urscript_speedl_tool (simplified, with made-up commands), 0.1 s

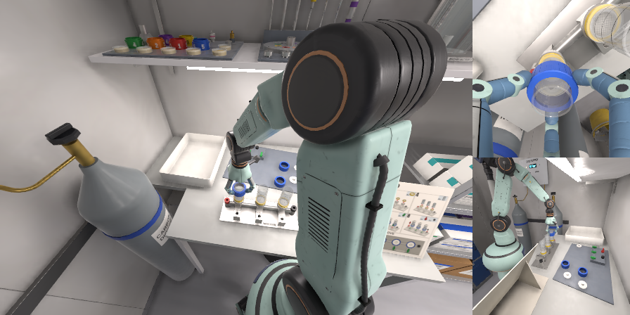R 11 553 394, -1 100 1, 15 1 -99, 51, tips 0 -33 146, 31 18 146, -28 17 145. Base. Camera 724, 0 69 72, 100 0 0

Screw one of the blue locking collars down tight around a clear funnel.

speedl(in_tool([0.002, 0.003, 0.154, 0.00, 0.00, 0.00]), a=5)
rq_move(189)
set_thumb([0.000, 0.000, 0.000])
set_index([0.000, 0.000, 0.000])
set_middle([0.000, 0.000, 0.000])
set_base([0.000, 0.000, 0.00])
